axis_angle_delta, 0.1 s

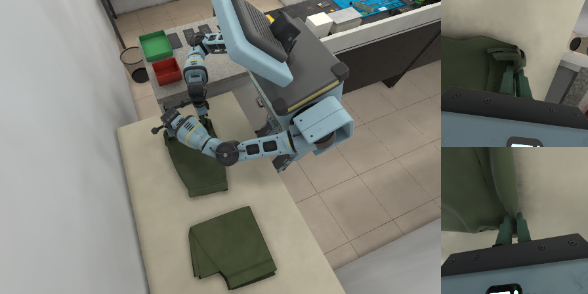R 359 -180 44, 0 18 -98, -1 -98 -18, 11. L 535 -186 44, 12 -35 -93, -5 -94 35, 7. Base. Camera 498 526 1041, -15 -46 -88, -93 36 -3

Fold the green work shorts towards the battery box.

right position: 0.0 0.0 0.0; gripper: 5.1
left position: 0.0 -0.1 0.0; rotation: -0.99 0.08 0.12 0.1; gripper: 4.7
base: 0.0 0.0 0.0
